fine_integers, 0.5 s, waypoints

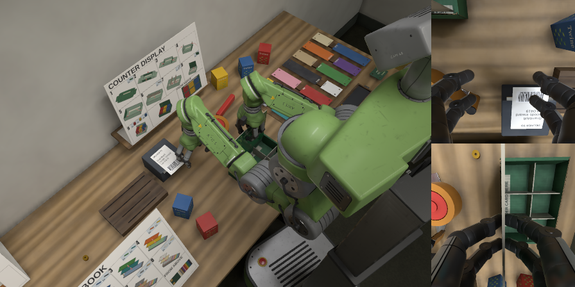R 419 68 170, -1 0 -100, -96 -27 1, 0, tips 18 -5 146, 18 7 146, -18 7 146, -18 -6 146. L 473 270 134, -1 2 -100, -25 97 2, 75, tips 18 46 146, 18 -46 146, -18 -45 146, -18 46 147. Base. Camera -158 577 1272, 46 -29 -84, -55 -84 -1
41919,6781,17014,25045,-18929,-112,0,1840,-478,14642,1842,723,14552,-1842,677,14636,-1842,-561,14600,47267,26975,13446,3910,-31139,-359,7540,1841,4584,14639,1842,-4556,14641,-1842,-4535,14617,-1842,4559,14665,0,0,0

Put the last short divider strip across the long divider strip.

41862,6746,13344,24969,-19023,-119,4,1840,919,13943,1942,-1384,13350,-1742,-1121,13735,-1742,1152,13698,47257,26972,13447,3909,-31139,-367,7573,1841,4609,14640,1842,-4593,14641,-1842,-4572,14618,-1842,4596,14665,0,-8,-4
